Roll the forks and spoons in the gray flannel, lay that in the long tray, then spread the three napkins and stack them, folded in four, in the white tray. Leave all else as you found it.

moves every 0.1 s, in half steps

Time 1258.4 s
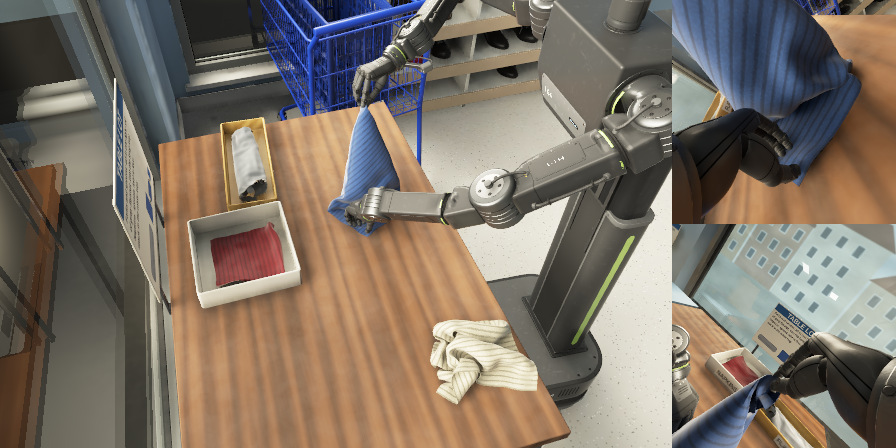C546 R512693536463586465426450455000t513530606i516542605m502540606r489539602l477540591e586655624 L512768503499600502541502409018t512480604i518448605m503450605r489449602l477450592e576690448

Lt500495500i500505500m500506500r500505500l500504500
Lt500494500i500505500m500506500r500505500l500505500
L505502497t500494500i500505500m500506500r500506500l500505500
Lt500494500i500505500m500506500r500506500l500505500
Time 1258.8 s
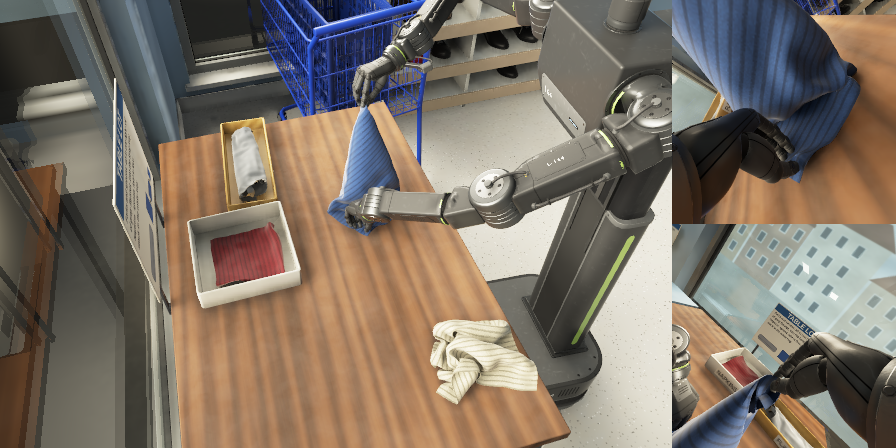C546 R512693536463586465426450455000t513530606i516542605m502540606r489539602l477540591e586655624 L512768503499600502541502409009t512476605i518453605m503456606r489454603l477454592e576690448

Lt500494500i500505500m500506500r500506500l500505500
Lt500494500i500506499
Lt500493499i500505498m500503499
Lt501486495i499507497m501505497
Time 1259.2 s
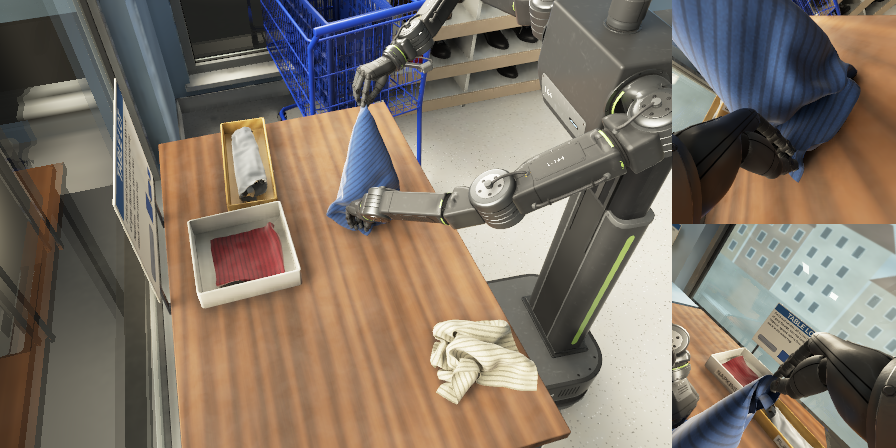C546 R512693536463586465426450455000t513530606i516542605m502540606r489539602l477540591e586655624 L512768503499600502541503409001t512473606i518459605m503460607r489461603l476460592e576690447

Lt503475490i498512495m501508496
Lt504467484i497516492m501511494r500501500
Lt504469485
hold
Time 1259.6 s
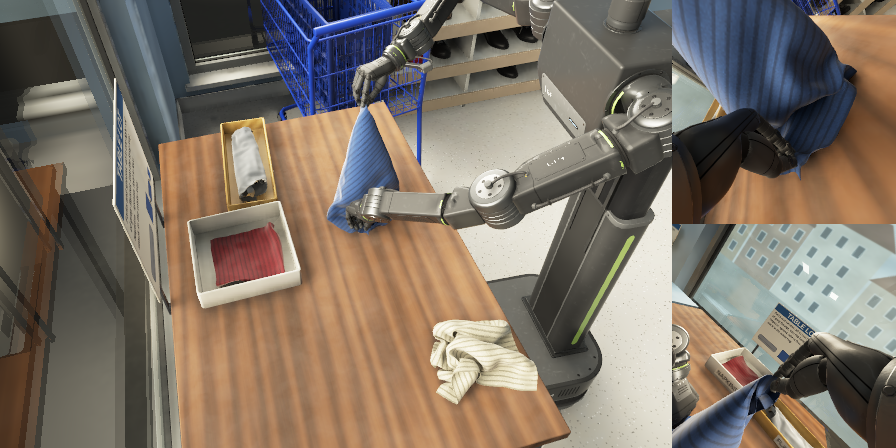C546 R512693536463586465426450455000t513530606i516542605m502540606r489539602l477540591e586655624 L512768503499600502541503409000t513470605i518460605m504460606r489462603l476460592e576690447

hold
hold
L504500499
hold
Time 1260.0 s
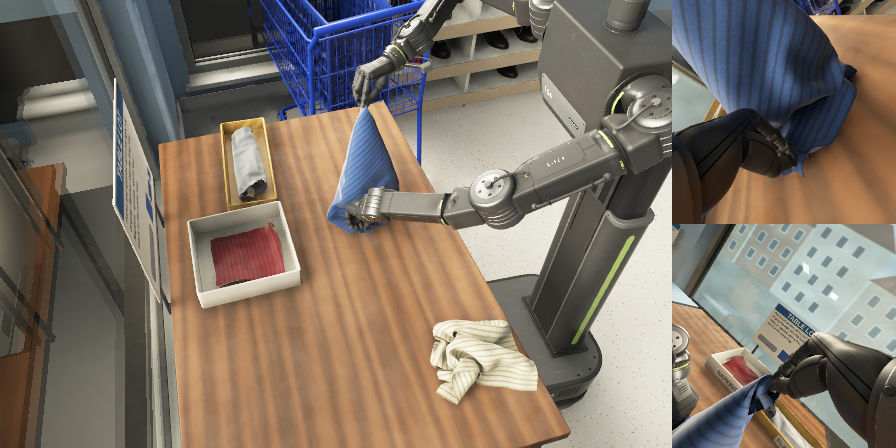C546 R512693536463586465426450455000t513530606i516542605m502540606r489539602l477540591e586655624 L512768503499600502541503409000t513470605i518460605m504460606r489462603l476460592e576690447

hold
hold
L505498497
hold
hold
